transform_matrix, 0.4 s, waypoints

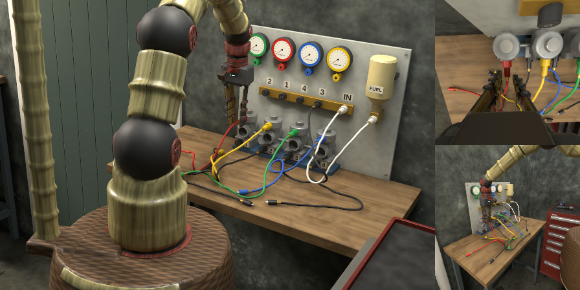R 724 -80 130, 4 -3 -100, -37 -93 1, 26. Base. Camera -915 -298 746, 91 15 -39, 18 -98 3
matrix: 0.927 -0.372 0.045 0.724 -0.371 -0.928 -0.028 -0.080 0.052 0.010 -0.999 0.130; gripper: 0.026
base: 0.000 0.000 0.000

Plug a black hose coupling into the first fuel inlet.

matrix: 0.976 -0.215 0.033 0.719 -0.215 -0.977 -0.012 -0.040 0.034 0.005 -0.999 0.157; gripper: 0.020
